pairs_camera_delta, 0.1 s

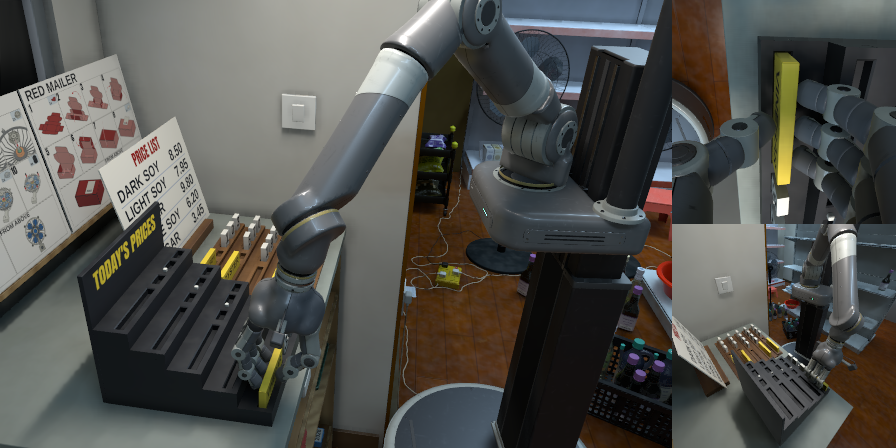R -103 233 905, -23 85 48, -96 -28 2, 13, tips 0 -19 176, 30 17 178, 0 17 178, -30 18 178. Base. Camera 1541, 4 -89 -46

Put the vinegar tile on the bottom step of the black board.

position x=+0 y=+0 z=+0 grip=+2 thumb thumb_x=+0 thumb_y=-2 thumb_z=+0 index index_x=+0 index_y=+2 index_z=+0 middle middle_x=+0 middle_y=+0 middle_z=+0 ring ring_x=+0 ring_y=+0 ring_z=+0 | base forward=+0 left=+0 turn_left=+0.0
